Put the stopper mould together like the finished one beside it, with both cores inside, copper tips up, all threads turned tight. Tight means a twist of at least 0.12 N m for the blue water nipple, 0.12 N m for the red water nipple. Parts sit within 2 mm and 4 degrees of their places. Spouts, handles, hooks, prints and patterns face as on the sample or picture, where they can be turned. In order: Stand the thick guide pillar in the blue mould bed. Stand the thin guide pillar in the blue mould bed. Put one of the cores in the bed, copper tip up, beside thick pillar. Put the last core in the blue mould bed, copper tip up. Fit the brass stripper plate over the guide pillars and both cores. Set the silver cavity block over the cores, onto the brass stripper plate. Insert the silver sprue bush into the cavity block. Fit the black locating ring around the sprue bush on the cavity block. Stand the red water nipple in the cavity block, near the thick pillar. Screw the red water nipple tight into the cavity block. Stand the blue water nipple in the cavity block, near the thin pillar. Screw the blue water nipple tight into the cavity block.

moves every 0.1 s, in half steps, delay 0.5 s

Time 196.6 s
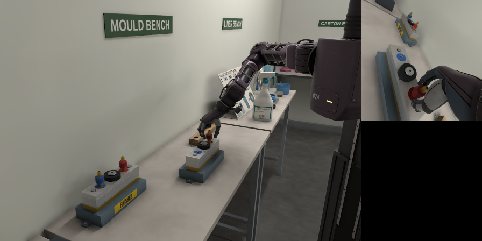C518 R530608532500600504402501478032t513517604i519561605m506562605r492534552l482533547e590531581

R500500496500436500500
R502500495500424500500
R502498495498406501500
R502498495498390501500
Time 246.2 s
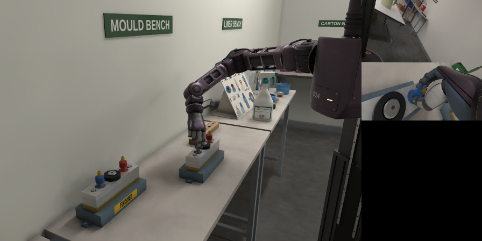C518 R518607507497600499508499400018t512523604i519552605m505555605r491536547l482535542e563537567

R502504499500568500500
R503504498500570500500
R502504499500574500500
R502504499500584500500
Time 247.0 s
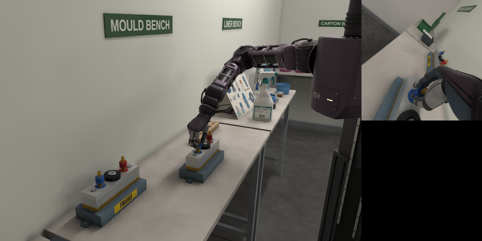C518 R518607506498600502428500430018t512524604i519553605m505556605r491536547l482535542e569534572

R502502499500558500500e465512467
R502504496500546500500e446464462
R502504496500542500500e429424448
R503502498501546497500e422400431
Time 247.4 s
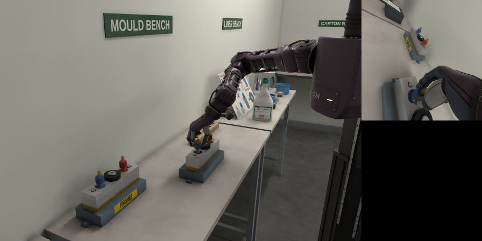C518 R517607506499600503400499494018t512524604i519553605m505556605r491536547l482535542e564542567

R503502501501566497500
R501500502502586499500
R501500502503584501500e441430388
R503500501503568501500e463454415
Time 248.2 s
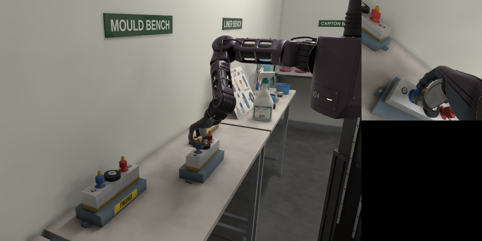C518 R516607506501600502424500566017t512525604i519552605m505556605r491536547l482535542e543524545

Rt499510497
Rt500505499i500498500m500496499
Rt500499500i500501500m500501500
R504500500500494500500t500498500i500503500m500502500
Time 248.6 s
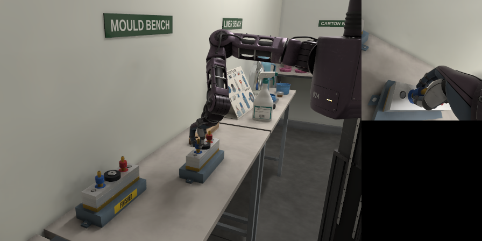C518 R516607506502600502442499581017t513524604i519552605m505555605r491536547l482535542e539518534

R503500498500486500500t500496500i500504500m500504500
R503500498500470500500t499493500i500508500m500506500r500499502l500499502
R503498498500448500500i500508500r500499503e511484524
R503500498500422500500t499497500i500505500m500502500r500498506l501498505e524500551
R505500497500400500500r500500504l500500503e548520597
R506500499500388500500r500500503l500499502e574546626
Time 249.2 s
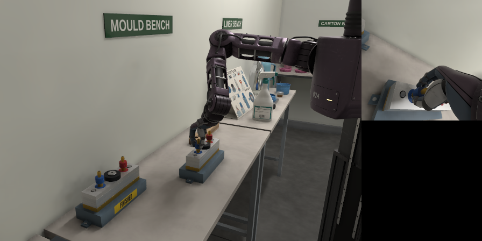C518 R517607506502600503440499580021t514522604i519555606m505557605r491536547l482535542e539518534

R505498502498384501500i500499500r500500502l500500501e592546630
R505498502498380501500l500500501e596544613
R504498502498380501500r500500502l501500501e588528583
R503498501499398503500l501500501e559514552
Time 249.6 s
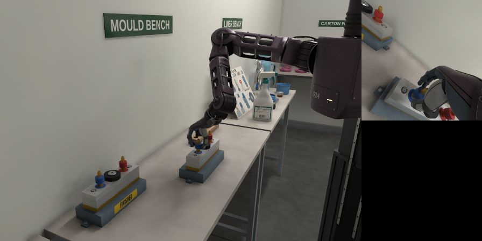C518 R517608506502600503409500541033t513517604i519562606m505562606r491535552l482533546e543518545

R500496500498428504500r500500501l500500501
R499498498498450501500r500499501l500500501
R499500498499456498500l500500501
R500500500500458500500
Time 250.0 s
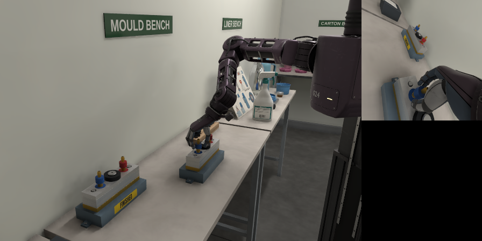C518 R518608506500600504407501463032t512517604i519561606m505562605r491535554l482533548e560526566

R500498500500458500500l500500501
R503498501500460500500
R502498499500462500500
R501500497500464500500
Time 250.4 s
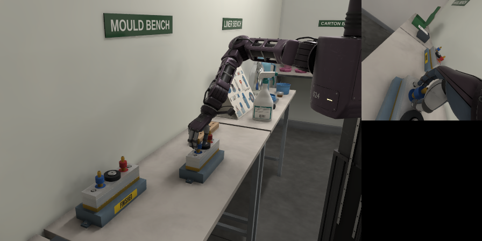C518 R518607506497600502428499431032t512517604i519561606m505562605r492534555l482533549e563525568

R502500496500464500500
R503500498500462500500l501500500
R504498500500462500500
R503500501500446500500e501540497
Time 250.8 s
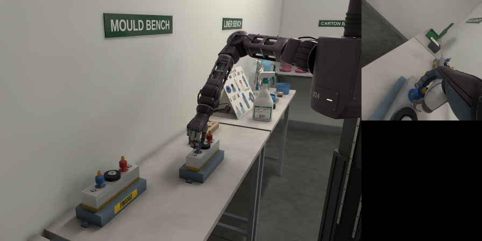C518 R518607507497600501450499414032t512517604i519561606m505562605r492534555l482533550e561520566

R502500499500416500500
R500500500500392500500
R499498498498382501500
R499498498500380500500e433508426
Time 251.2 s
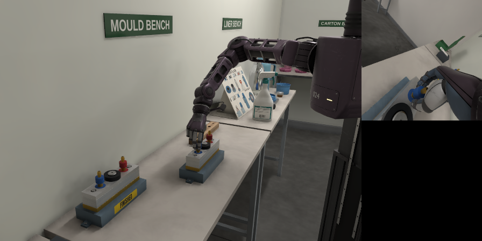C518 R518607507497600500476499403032t512517604i519561606m505562605r492534555l482533550e562526567

R500498500500380500500
R499498498501384502500e437482414
R501502497503386501500e436456399
R497498499503388501500
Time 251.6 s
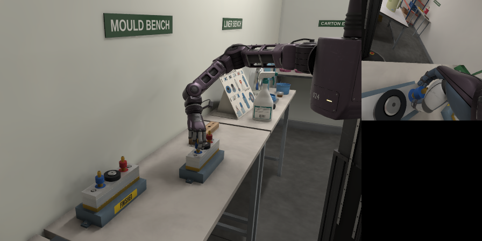C518 R518607507497600498530499405032t512517604i519561606m505562605r492534555l482533550e558532564

R497496502504386502500
R498496504503390501500e469442400
R499498503503408501500
R500498500501436502500
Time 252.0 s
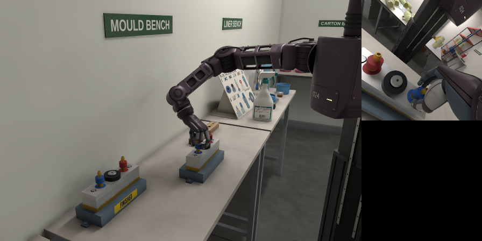C518 R517608507499600495589498455032t512517604i519561606m505562605r492534555l482533550e546533549

R500500500501466502500
hold
R502498499
R503498498
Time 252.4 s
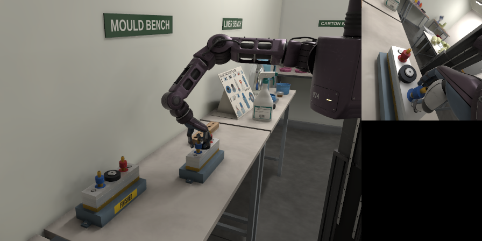C518 R517607507502600497596499528032t512517604i519561606m505562605r492534555l482533550e536522528

hold
Rt500504500i500496500m500496500
Rt500505500i500494500m500494500
R502500499500502500500t500505500e501496497
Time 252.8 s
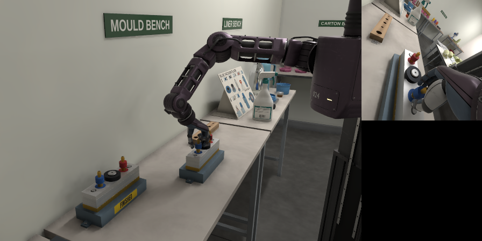C518 R516607507502600497588499547032t512517604i519561606m505562605r492534555l482533550e535520523

Rt500504500i500496500m500496500
R502498499500504500500t500503499i500497499m500498499
R502498499500508500500t501510497i500494498m500495497r500500498l500500499
R502498499500516500500t502517495i499491497m499491496l500500498
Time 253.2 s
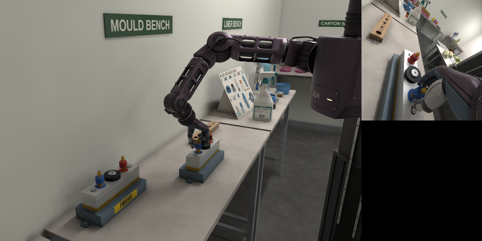C518 R517607507502600498588499547026t513519604i519558606m505559606r492534555l482533550e535520524

R503498498500536500500t502519494i499491497m499490496r500500497
R503498498500556500500i499491497l501500498
R505498497500582500500t501516495r500500498l501500498e517524559
R506498499500602500500t500512497i499494499m500493498r500500498e528536585
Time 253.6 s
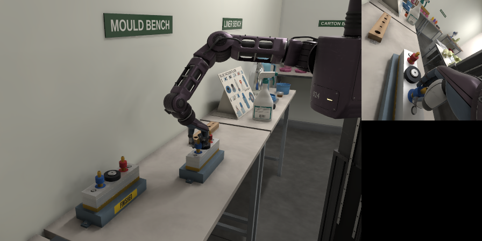C518 R517607507502600497589499545021t513522604i520555605m505556606r492534555l482533550e535519523

R506498499500614500500r500500498l500500498
R506498499500618500500r500500498l500500498
R505500497500620500500r500500498
R505500497500618500500t500509497i499496498m500494498r500500498l500500498
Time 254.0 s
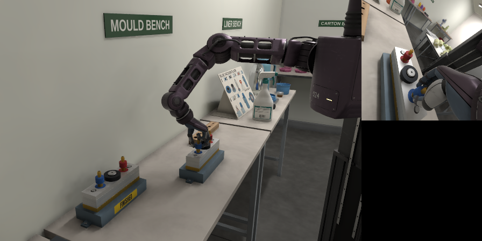C518 R517608507501600497599499510017t514525604i520553605m505556605r492534552l483533547e537522530

R504498495500618500500t500508498i499497499m500495499r500501498
R502498496500618500500t500507498l500501499
R502500496500612500500t501510497i499496499m500494498
R501500497501604502500t501512496i499495498m500493497r500501499
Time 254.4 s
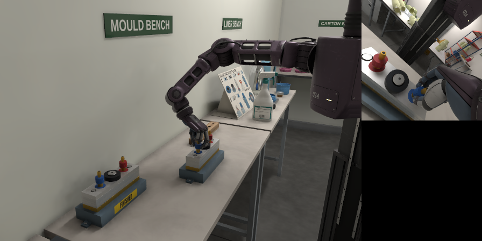C518 R517608507499600497577499437018t513524604i520553605m505555605r492534550l482533545e545526547

R501500497501590502500i499494498l500501499e544502542
R501500497498574501500t501513496m500492497e542520538
R501498497498560501500t502517495i499493498m500491496r499501499e532518528
R502498496500552500500t502518494i499492498m500490496
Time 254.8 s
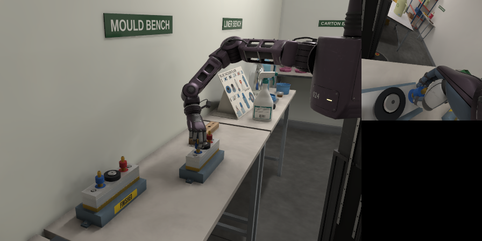C518 R518608507497600500509500400018t512524604i520553605m505556606r492534548l482534543e556524562

R502500496500550500500m500489496
R502500496500558500500
R501500497502570499500t502516495
R499500498502580499500t502514496i498494498m500491497
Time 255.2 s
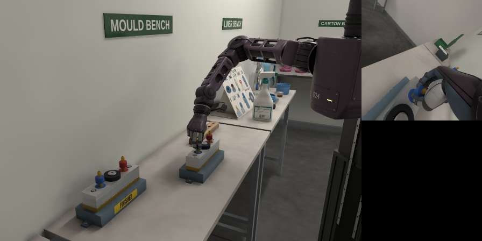C518 R518608507497600501462499408017t512524604i520553605m505556605r492535547l482535543e562525567

R499500498501594502500t502512496i498495498m500492497
R499500498501608502500t502510497m500493497
R497498499501598502500t501509498i499495499m500493498
R499498498501572502500t501511497m500491497
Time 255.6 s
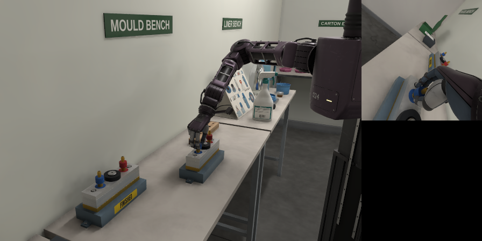C518 R518608506498600502431500427016t512525604i520552605m505556605r491536547l482535542e566528570

R500498500503554501500t501514496i499493498
R502500499502546499500t501509498i499496499m500494498
R502500496500546500500t500507498i499497499m500495498e458480462
R503502494499550498500t500506498i499498499m500496498e429430432
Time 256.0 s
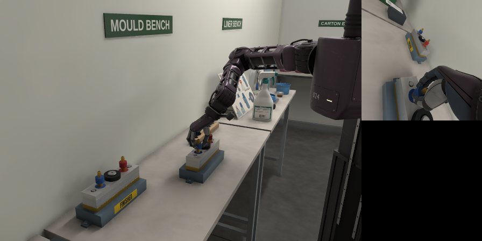C518 R517608506499600503401500484017t513525604i520553605m505556605r491536547l482535542e564536568

R501500497502562499500e412394405
R501498502502572499500t502506499i499496499m500492498l500500501
R499496503503574501500t502512497i499493498m500489496r500500501e444426401
R501498502502570499500t502517494i499491497m500487495e460452413
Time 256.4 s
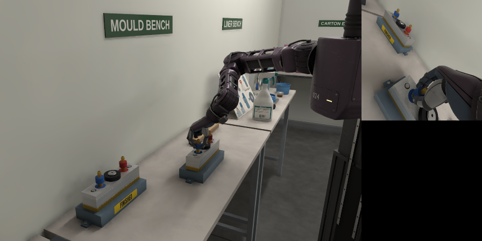C518 R517608506500600503402500521018t513524604i520553605m505556605r491536547l482535542e558540562

R501498502502556499500t502517494e474466439
R503496501502532499500t501512497i499495499m499491497r500501499l500500499
Rt501510497
Rt500510497i499496499m499492497
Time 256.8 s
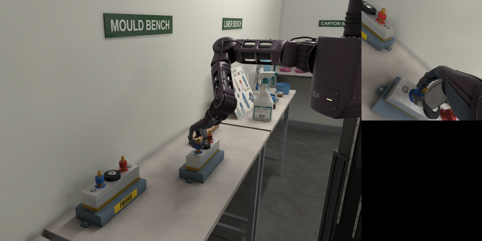C518 R517608506501600502420500560018t513525604i520553605m505557605r491536547l481535543e544525547

R503498498t500509498m500493498
Rt499507498i499497499m500495498
R503498498500498500500t500503500i500499500m500498500
R503498498500496500500t500499500i500501500m500501500
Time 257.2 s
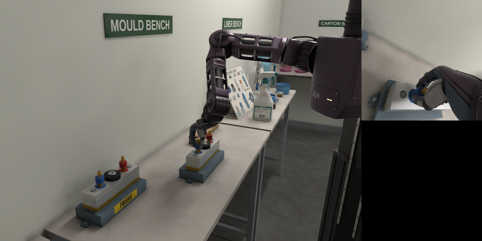C518 R516608506502600503443499582017t513525604i520553605m506556605r491536547l481535543e539518534

R503498498500490500500t500497500i500503500m500503500
R503498498500482500500t500495500i500505500m500505500
R503498498500464500500t499493500i500508500m500506499r500500501l500500502
R503498498500442500500t499496500m500503499r500497503l500499503e513484527
R503500498500416500500i500504500r500498506l501498505e525488552
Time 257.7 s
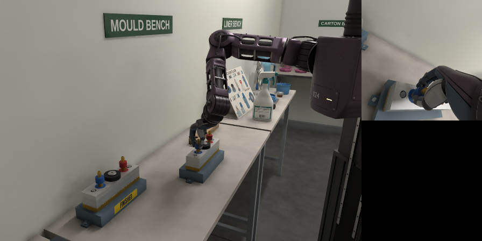C518 R516608506502600503442499582018t514524604i520553605m505556606r491537547l481535542e538518534

R506500499500396500500i500501500r500499503l502497504e545504587
R506500499498384501500r500500502l501499504e566520612
R505498502498382501500r500500502l501500503
R504498500500380500500
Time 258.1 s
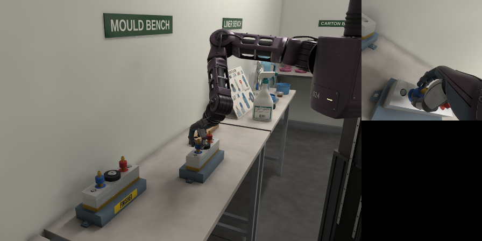C518 R517608506502600503429499570030t514518604i520560605m505562605r491536547l481535543e539518536

R504498500500384500500
R503498501498408501500r500500502
R500498500498434501500
R500498500498452501500
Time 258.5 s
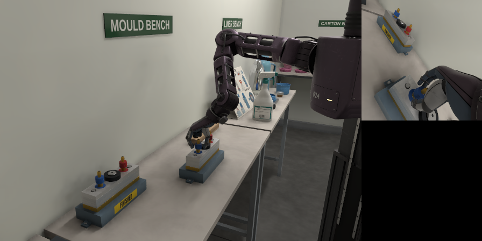C518 R517608506500600503400500507032t513517604i520562605m505562605r491534552l482533548e547518550

R502500499500458500500
R502500499500458500500
R500500500500458500500
R500498500500460500500
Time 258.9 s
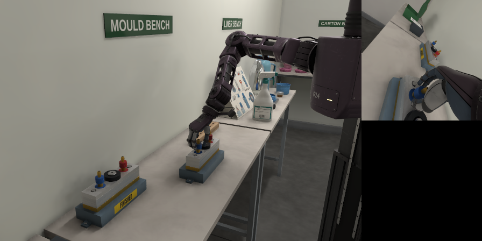C518 R518608507498600503419500441032t513517604i520562605m505562605r491534554l482533550e559520565

R499498498501464502500e501506502
R501500497500464500500
R503500498500462500500
R503498498500462500500
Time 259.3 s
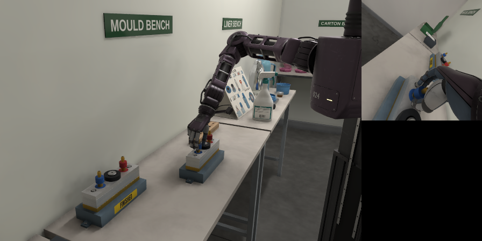C518 R518608507498600502440500420032t513517604i520562605m505562605r491534555l482533550e561520566

R503498498500462500500
R502500499500442500500
R503500501500412500500e479542480
R500500500498388501500
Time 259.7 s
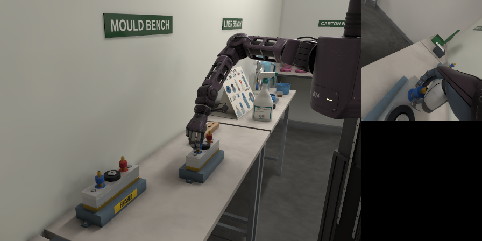C518 R517608507497600501462500408032t513517604i520562605m505562605r491534555l482533550e561522566

R500498500498380501500
R499498498500380500500e432506424
R499498498502380499500
R499498498503382501500e434476408
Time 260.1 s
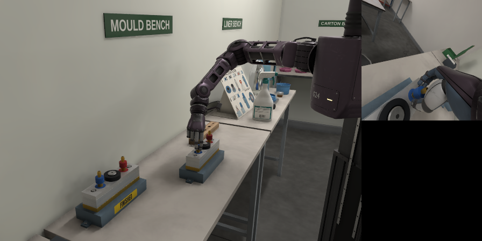C518 R518608507497600500495500400032t513517604i520562605m505562605r491534555l482533550e561528567

R501500497501386502500e435450397
R498498501501386502500
R497496502503384501500
R497496502503394501500e470446402
